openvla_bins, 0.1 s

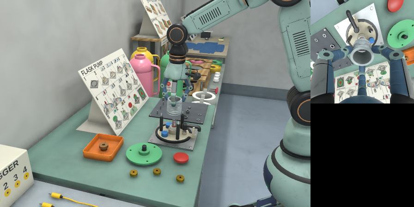R 76 -16 1021, -3 91 42, -95 11 -31, 51, tips 0 -34 146, 29 17 147, -29 17 146. Base. Camera 568, 1 -91 -41

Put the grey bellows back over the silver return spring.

128 138 132 128 128 128 66 128 128 128 128 128 128 128 128 128 128 128 128
